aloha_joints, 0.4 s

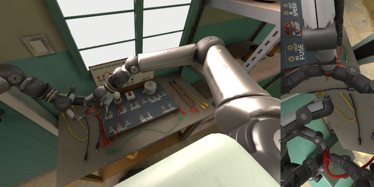R joints 92 36 -104 107 -27 19 -80, 488 76 204, -10 80 -60, -40 -58 -71, 5, tips 0 -14 144, 23 84 143, 0 9 146, -23 79 145. L joints 91 41 -97 91 -66 43 134, 489 91 189, -37 -60 -71, -92 30 23, 5, tips 0 13 129, 23 -77 145, 0 -10 131, -23 -78 145. Torso joints 763. Base. Head -24 49. Camera 127 -31 666, 60 -27 -76, -41 -91 0
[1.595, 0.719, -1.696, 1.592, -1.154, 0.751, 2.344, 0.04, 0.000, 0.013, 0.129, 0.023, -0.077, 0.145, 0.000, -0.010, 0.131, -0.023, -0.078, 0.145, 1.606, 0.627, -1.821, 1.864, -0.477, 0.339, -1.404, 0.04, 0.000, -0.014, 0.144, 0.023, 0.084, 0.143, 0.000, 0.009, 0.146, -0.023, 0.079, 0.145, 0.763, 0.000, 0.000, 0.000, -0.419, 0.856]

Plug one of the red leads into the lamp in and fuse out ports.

[1.595, 0.721, -1.696, 1.591, -1.154, 0.753, 2.342, 0.08, 0.000, 0.016, 0.129, 0.023, -0.079, 0.144, 0.000, -0.012, 0.131, -0.023, -0.080, 0.144, 1.606, 0.628, -1.821, 1.866, -0.476, 0.339, -1.404, 0.00, 0.000, 0.015, 0.128, 0.023, 0.082, 0.144, 0.000, -0.031, 0.117, -0.023, 0.078, 0.145, 0.763, 0.000, 0.000, 0.000, -0.418, 0.856]
